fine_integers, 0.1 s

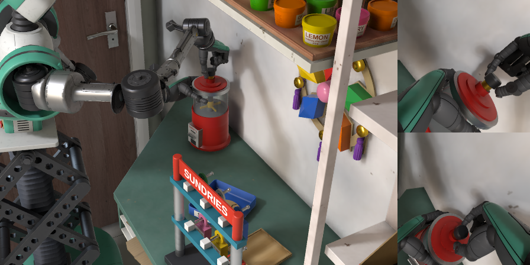R 568 -43 271, 1 0 -100, 75 66 0, 22, tips 15 21 124, 15 72 125, 7 44 73, -10 40 65, -22 40 57. L 566 -38 192, 84 -51 -16, -52 -85 0, 96, tips 15 14 122, 20 -112 120, 4 -110 125, -13 -109 121, -29 -103 103. Base. Camera 72 -1568 1147, 24 79 -57, 96 -29 0
56845,-4303,27065,12843,28590,-2,2189,1484,2115,12407,1516,7242,12501,655,4365,7299,-967,3998,6518,-2209,4003,5736,56570,-3846,19191,20731,-5809,17715,9600,1483,1375,12201,2024,-11156,12018,351,-10990,12498,-1335,-10895,12100,-2910,-10347,10283,0,0,0

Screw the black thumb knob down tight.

56934,-4250,27056,5754,30801,1,2197,1502,2138,12412,1502,7191,12500,656,4352,7383,-970,4015,6577,-2145,3936,5920,56549,-3801,19302,20717,-5790,17724,9457,1183,-1128,12602,2101,-10614,12216,494,-9407,12644,-1299,-9832,12352,-2883,-10099,10452,-7,-12,-1
